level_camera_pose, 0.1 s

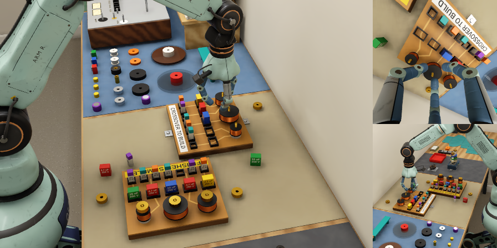R 56 710 970, -3 100 0, -31 -1 95, 33, tips 0 -25 146, 22 12 147, -22 12 147. Base. Camera 809, -3 63 78, 100 5 0
R514678493497600500469499595033t500500500i500500500m500500500 B500500500

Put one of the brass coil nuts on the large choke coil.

R525678501498600500461500592033i501501499
